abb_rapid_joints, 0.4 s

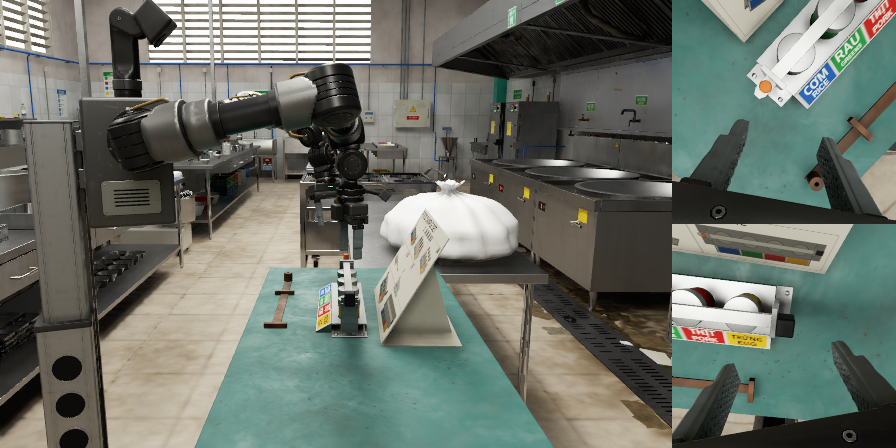R joints 106 24 -115 100 -69 12 -15, 533 -190 221, 0 0 -100, 0 -100 0, 80. L joints 103 27 -119 80 -56 22 -113, 625 215 213, 5 -25 -97, -98 -18 0, 60. Torso joints 825. Base. Camera 57 -1423 543, 33 92 -19, 94 -34 0
T_ROB_R: MoveAbsJ [106.2,23.7,-114.7,100.0,-69.5,11.5,-15.0], vmax, fine, tool0;
T_ROB_R: g_MoveTo 80.4;
T_ROB_L: MoveAbsJ [103.4,27.3,-119.0,79.6,-55.5,21.9,-112.8], vmax, fine, tool0;
T_ROB_L: g_MoveTo 60.4;
Set_torso [824.8];
Set_base [0.0,0.0,0.0];

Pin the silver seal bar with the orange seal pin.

Stop;
